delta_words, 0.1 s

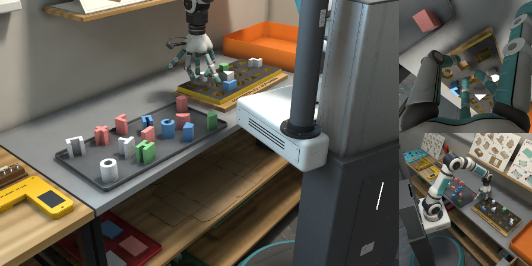R -14 532 1403, 0 100 0, 58 0 82, 44, tips 0 -30 146, 110 -35 132, 17 24 146, -18 24 147, -109 -36 132. Base. Camera 1410, -1 48 88, 100 2 0

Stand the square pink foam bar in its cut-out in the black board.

R left 28 down 5 near 50 cw 7 close 1t500500500i503499497m500499500r500500500l498499498 B500500500
